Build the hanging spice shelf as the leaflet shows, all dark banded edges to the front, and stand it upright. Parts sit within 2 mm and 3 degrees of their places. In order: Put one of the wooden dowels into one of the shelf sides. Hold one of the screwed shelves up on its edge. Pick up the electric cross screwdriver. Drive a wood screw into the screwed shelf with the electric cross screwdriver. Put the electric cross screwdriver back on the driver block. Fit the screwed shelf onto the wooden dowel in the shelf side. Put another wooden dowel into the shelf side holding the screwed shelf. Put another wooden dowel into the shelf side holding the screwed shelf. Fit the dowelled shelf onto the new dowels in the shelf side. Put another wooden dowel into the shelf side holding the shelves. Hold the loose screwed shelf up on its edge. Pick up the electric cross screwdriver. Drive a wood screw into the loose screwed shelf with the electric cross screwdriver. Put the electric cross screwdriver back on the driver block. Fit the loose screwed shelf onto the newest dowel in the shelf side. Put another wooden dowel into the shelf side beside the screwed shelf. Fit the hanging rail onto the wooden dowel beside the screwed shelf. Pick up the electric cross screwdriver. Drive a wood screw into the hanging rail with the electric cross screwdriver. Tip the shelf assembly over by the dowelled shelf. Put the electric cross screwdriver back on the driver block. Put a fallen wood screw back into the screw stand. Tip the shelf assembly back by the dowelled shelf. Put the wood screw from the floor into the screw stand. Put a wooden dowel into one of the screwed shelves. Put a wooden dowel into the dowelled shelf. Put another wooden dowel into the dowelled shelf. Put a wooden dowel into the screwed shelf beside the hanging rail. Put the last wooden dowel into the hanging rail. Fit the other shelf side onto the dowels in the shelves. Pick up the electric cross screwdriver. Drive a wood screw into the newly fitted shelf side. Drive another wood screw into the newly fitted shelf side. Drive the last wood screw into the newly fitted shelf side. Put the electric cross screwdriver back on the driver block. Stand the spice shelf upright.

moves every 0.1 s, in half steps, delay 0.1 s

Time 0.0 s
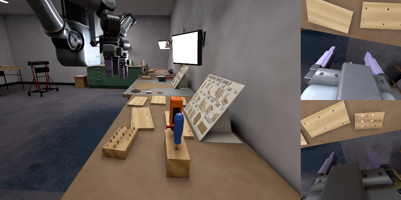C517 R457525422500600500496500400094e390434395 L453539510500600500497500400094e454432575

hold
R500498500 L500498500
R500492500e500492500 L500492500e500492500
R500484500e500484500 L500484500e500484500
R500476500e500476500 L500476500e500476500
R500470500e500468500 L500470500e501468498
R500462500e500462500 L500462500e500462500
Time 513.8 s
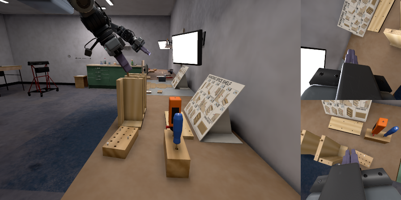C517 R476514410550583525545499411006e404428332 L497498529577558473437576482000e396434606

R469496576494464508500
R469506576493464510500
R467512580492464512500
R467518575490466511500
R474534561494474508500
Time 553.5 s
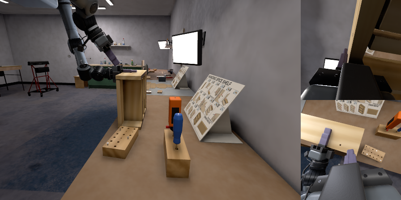C517 R462513430554581525541500409000e426444333 L480526460600499495501600500022e373488513

R540510499509494480500 L500502500500500500523
R545514503513492477500 L500498500
R554520503515492474500
R545524499510494478500e505502509
R522526499504496486500e506506511
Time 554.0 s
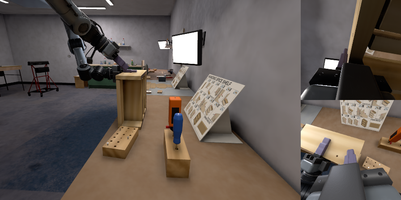C517 R474518430566566535546501411000e426442330 L480526460600499496501600500037e373488513

R504526500 L500502500
R498524499
R500518500
R500518500
R496526498499500502500 L475502502e493500510
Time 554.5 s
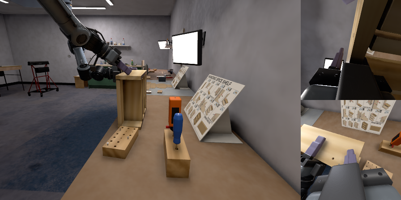C517 R475522430569563537547500412000e426444332 L481526460600499495501600500045e373487513

R493532497 L437502502
R488534497 L412504503
L408502503500500500460
L428486517498500504460
L458464538496500509460
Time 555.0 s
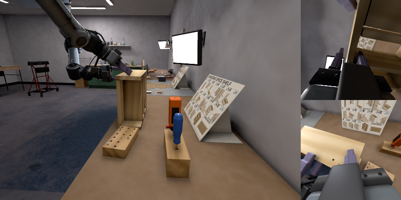C517 R476522431569561537547501412000e425445333 L461525462600501495499600499045e362487521

L486444558495500515500
R489532495 L504434566493500519500
L515438576492500523465e506458600
L518450584491500524500e512450603
L521462592490500526500
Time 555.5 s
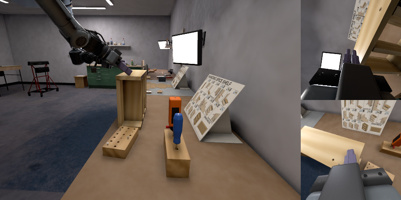C517 R476522431570561538547501412000e425445333 L463509481598519495480598493000e361477548

L519478595489500528500
L522492599489502528500
L521502601488502530500
L520510602490500531500
L520514600490500531500
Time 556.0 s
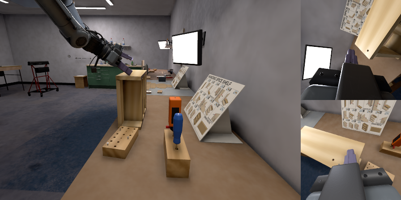C517 R476522431570561538547501412000e425445333 L470507508589545491455588483000e363454573

L520520600488500530500
L517526601487502532500
L516532598489502532500
L516534598489500532500
L509528570491500524500
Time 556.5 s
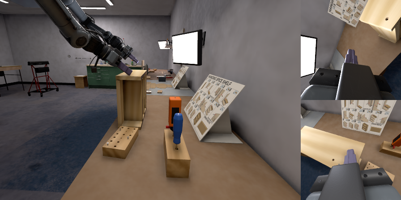C517 R476522431570561538547501412000e425445333 L476514535573566485432569475000e366436584

L501514531
hold
hold
hold
hold
hold
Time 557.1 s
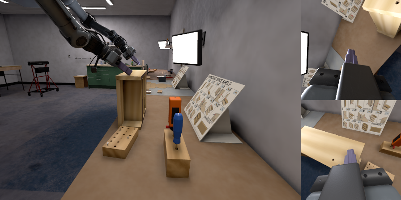C517 R476522431570561538547501412000e425445333 L477516539570570484429566474000e367435584

L494502499
L494504499
L494504499
hold
hold
R487510494
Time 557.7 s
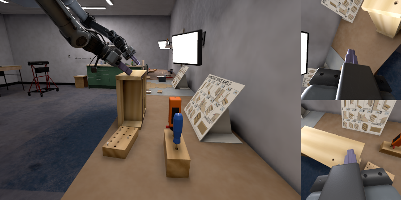C517 R476522431570561538547501412000e425445333 L476516539570570484429566474000e367435584

R487488499
R500472524e515488509
R508464553e528496531
R510478578e530514554
R510494593e530528572
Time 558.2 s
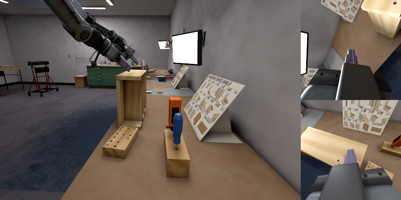C517 R475517438568564536547500412000e430445338 L476516539570570484429566474000e367435584

R511498600e528534582
R511498600e522534585
R511500600e517530587
R511500600e511528589
R511498600e509526590
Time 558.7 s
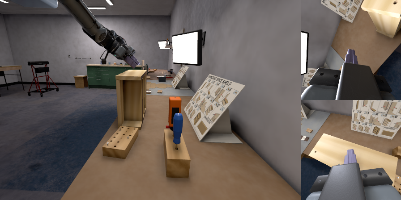C517 R479516465568564536547500412000e436454362 L476516539570570484429566474000e367435584

R511498600e503522592
R511498600e498518594
R510500597e495512595
R509504588e494506588
R508510572e491502575
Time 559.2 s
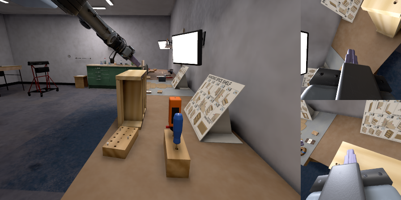C517 R482516493568564536547500412000e435458388 L476516539570570484429566474000e367435584

R505518542
R500526513
R498526499
R499520497
R501516498
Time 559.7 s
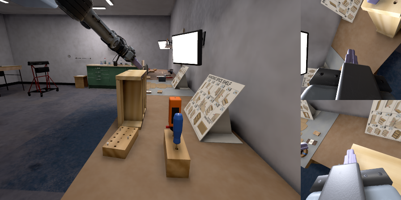C517 R483521500568564536547500412000e434459395 L476516539570570484429566474000e367435584

R501518498
R497524496
R495528496
hold
hold
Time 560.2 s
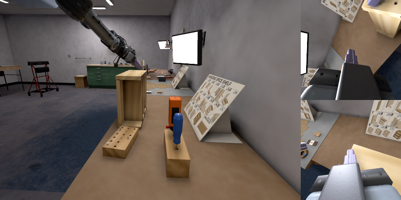C517 R483522502569562537547501412000e433459396 L476516539570570484429566474000e367435584

hold
R496502489
R498480486496500505540
R510466465497504505540e511494463
R522466435497508505540
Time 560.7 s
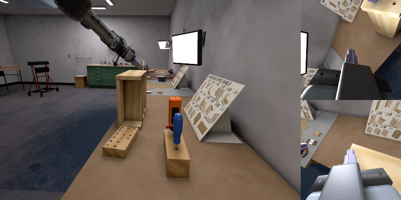C517 R484518498568565535546501411000e434458391 L476516539570570484429566474000e366435584

R527482409499512506540
R530494399499512506540
R531498395497512505540e493502420
R532500394497514505540e489500424
R532500394498514508531e484502426
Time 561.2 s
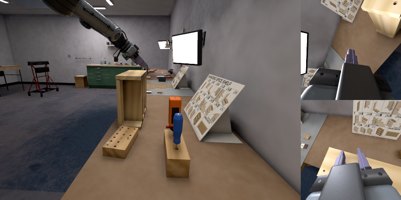C517 R492515470567569527535502406054e433459370 L476516539570570484429566474000e367435584

R532500394498514508500
R532502394499514506500
R531504395499514506500
R531502395497514507500e480494444
R531502395497512507500e481488447
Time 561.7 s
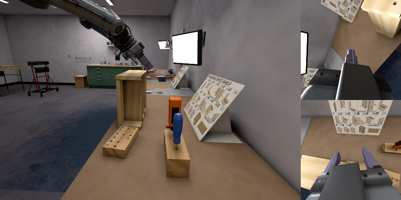C517 R500516441565574517523502403071e427459352 L476516539570570484429565474000e367435584

R532502394499512506500e480488449
R530508395499514506500e480490453
R529516396497514505500e484488459
R530524399497514507500e486486465
R529536401498512508500
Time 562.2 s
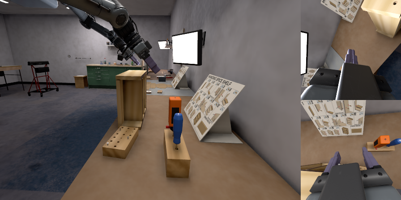C517 R508519412562578508510502401071e422456339 L476516539570570484429566474000e367435584

R527546404499512506500
R525556408497512505500
R526562413497510505500
R525564414500510504500e498498495
R521560422500510504500
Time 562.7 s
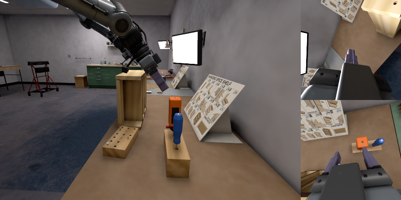C517 R515535387558582501500501400071e419455336 L476516539570570484429566474000e367435584

R514536451
hold
hold
R498500499498502499500
hold
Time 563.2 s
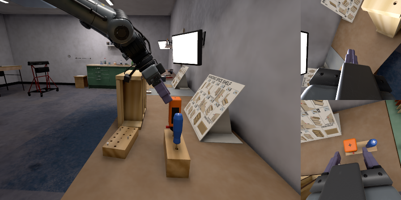C517 R517539380557582499497501400071e419455336 L476516539570570484429566474000e367435584

hold
hold
R521530499
R538558498497500501500
R542562500
R538552498
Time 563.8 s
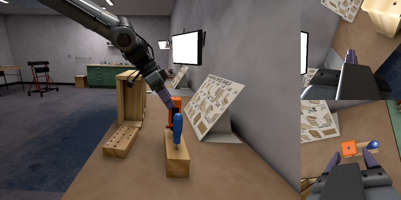C517 R522547380557582498496500400071e424459346 L476516539570570484429566474000e367435584

R530544497
R522530499
R512516499
hold
R500500500
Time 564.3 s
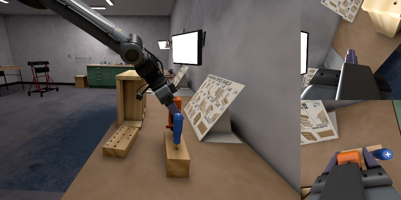C517 R528556379557582497496499400071e427460355 L476516539570570484429566474000e367435584

R502500501501500498460
R500500500500500500460
R498500499500500500460
hold
R500500500500500500460
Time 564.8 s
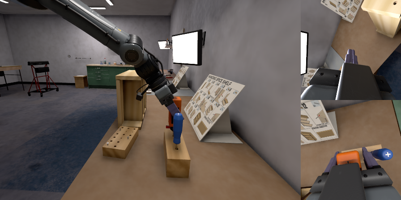C517 R528556379557582498496500400055e427460355 L476516539570570484429566474000e367435584

R500500500500500500460
R500500500500500500490
R500500500500500500490
R500500500500500500490
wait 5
R500476500 L488516483487494494540
R500450500e499480460 L478534467475486488540
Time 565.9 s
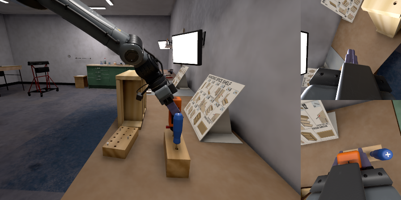C517 R528554380557582497496499400046e427460353 L475517538572568483431566471000e366436583

R501436498 L470544460468484487540
R502434501 L471540462469484486540
R498434504500498500500 L470540464469484486533e481542480
R489438504500494500500 L470542464469484486500e483546474
R458460518500484500500 L473540463470484484500
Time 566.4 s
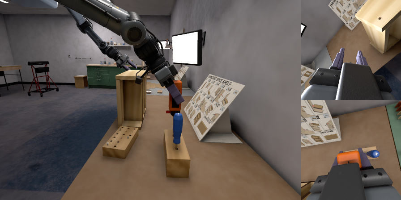C517 R527537380557582499498499400046e425454342 L467529528582552477445561442045e360447578

R425484533500472500500 L470540464469486486500
R405500542500466500500 L470540466469486486500
R405500542502466501500 L472538465469484486500
R404500541502464501500 L473540463469484486500
R403502543500464500500e467484458 L471540467471484486500
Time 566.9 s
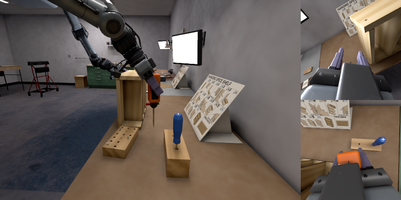C517 R503535391555582516528500404046e414452328 L459540518591533476463546419045e353463566

R403502543500464500500e470484464 L471540467471484486500
R404502541502466501500e471486469 L471538467469484486500
R404504539502466501500e472488474 L471538467469484486500
R409510539500468500500 L471540467469484486500
R426526530500474500500 L471540467469484486500
